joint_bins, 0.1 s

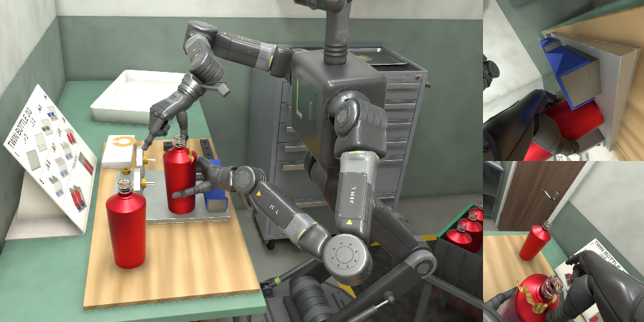R joints 107 20 -92 109 57 -67 71, 483 69 219, 18 10 -98, 86 48 20, 69, tips 15 -9 123, 15 106 124, 6 44 74, -10 40 66, -21 39 60. L joints 26 47 -46 132 21 -33 -52, 452 75 97, 95 -13 -30, 14 99 3, 69, tips 16 -4 125, 21 -90 128, 5 -86 126, -13 -90 121, -28 -103 103. Torso joints 249. Base. Camera 554 1194 762, -21 -86 -46, -98 21 5

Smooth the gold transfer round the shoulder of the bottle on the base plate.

129 128 129 128 130 127 127 178 128 128 128 128 128 128 128 128 128 128 128 128 128 128 128 128 128 128 128 128 128 128 145 128 128 128 128 128 128 128 128 128 128 128 128 129 129 129 128 128 128 128
